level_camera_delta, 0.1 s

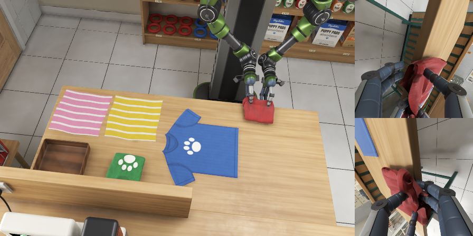R 431 1338 1013, 10 70 -70, 13 69 71, 0, tips 0 -8 142, 12 10 145, -12 9 145. L 518 1354 1013, -10 61 -78, 11 -78 -62, 37, tips 0 27 145, 12 -27 146, -12 -28 146. Base. Camera 1356, 3 83 56, 100 -4 0

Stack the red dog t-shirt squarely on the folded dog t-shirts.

R500500500500500500499t500513494i500488495m500488495 L500495497502501500487t500493499i500505499m500506499 B500500500
